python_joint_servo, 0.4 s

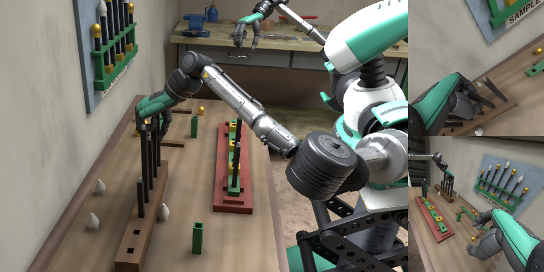R joints 103 100 -54 99 135 -82 -16, 427 -394 279, 2 42 -91, 84 49 24, 43, tips 15 18 124, 24 75 126, 6 76 125, -10 41 66, -21 39 60. L joints 118 43 -81 88 73 -79 47, 662 168 185, 0 -5 -100, -100 -1 0, 6, tips 15 -32 124, 15 -64 125, 6 -43 74, -10 -40 66, -22 -39 59. Torso joints 129. Base. Camera 497 935 615, 5 -88 -48, -100 -8 5
right.servo_j([1.789, 1.741, -0.937, 1.719, 2.360, -1.428, -0.279])
right.gripper.move(0.043)
right.move_thumb(0.015, 0.018, 0.124)
right.move_index(0.024, 0.075, 0.126)
right.move_middle(0.006, 0.076, 0.125)
right.move_ring(-0.010, 0.041, 0.066)
right.move_little(-0.021, 0.039, 0.060)
left.servo_j([2.059, 0.750, -1.420, 1.531, 1.272, -1.375, 0.822])
left.gripper.move(0.006)
left.move_thumb(0.015, -0.032, 0.124)
left.move_index(0.015, -0.064, 0.125)
left.move_middle(0.006, -0.043, 0.074)
left.move_ring(-0.010, -0.040, 0.066)
left.move_little(-0.022, -0.039, 0.059)
torso.move(0.129)
base.move(0.000, 0.000, 0.000)

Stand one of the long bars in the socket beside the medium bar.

right.servo_j([1.789, 1.742, -0.938, 1.719, 2.360, -1.428, -0.280])
right.move_index(0.024, 0.076, 0.126)
right.move_ring(-0.010, 0.041, 0.065)
left.servo_j([2.053, 0.752, -1.422, 1.535, 1.269, -1.371, 0.824])
left.gripper.move(0.000)
left.move_thumb(0.015, -0.037, 0.124)
left.move_index(0.015, -0.057, 0.125)
left.move_middle(0.006, -0.044, 0.074)
left.move_little(-0.021, -0.039, 0.059)
